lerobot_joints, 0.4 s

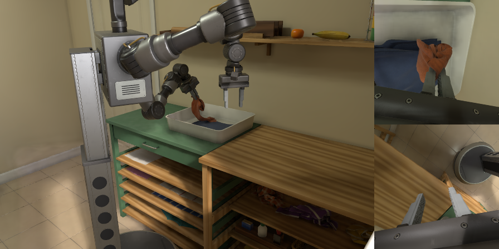R joints 121 43 -117 127 -73 15 93, 432 -290 332, 0 0 -100, -98 22 0, 48. L joints 19 -5 30 118 -17 -105 -95, 531 395 186, 48 9 -87, 85 17 49, 7. Torso joints 848. Base. Camera -150 -1420 704, 30 89 -34, 94 -33 -4
{"right_j1.pos": 121.0, "right_j2.pos": 43.0, "right_j3.pos": -116.8, "right_j4.pos": 127.1, "right_j5.pos": -72.9, "right_j6.pos": 14.7, "right_j7.pos": 93.5, "right_grip.pos": 44, "left_j1.pos": 19.4, "left_j2.pos": -5.4, "left_j3.pos": 30.5, "left_j4.pos": 117.7, "left_j5.pos": -16.7, "left_j6.pos": -104.5, "left_j7.pos": -94.9, "left_grip.pos": 6, "t1.pos": 848.2, "forward.pos": 0.0, "left.pos": 0.0, "turn_left.pos": 0.0}

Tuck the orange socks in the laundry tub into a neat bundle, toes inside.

{"right_j1.pos": 121.0, "right_j2.pos": 43.0, "right_j3.pos": -116.8, "right_j4.pos": 127.1, "right_j5.pos": -72.9, "right_j6.pos": 14.7, "right_j7.pos": 93.5, "right_grip.pos": 44, "left_j1.pos": 18.6, "left_j2.pos": -5.3, "left_j3.pos": 30.0, "left_j4.pos": 117.2, "left_j5.pos": -16.9, "left_j6.pos": -104.7, "left_j7.pos": -94.1, "left_grip.pos": 7, "t1.pos": 848.2, "forward.pos": 0.0, "left.pos": 0.0, "turn_left.pos": 0.0}
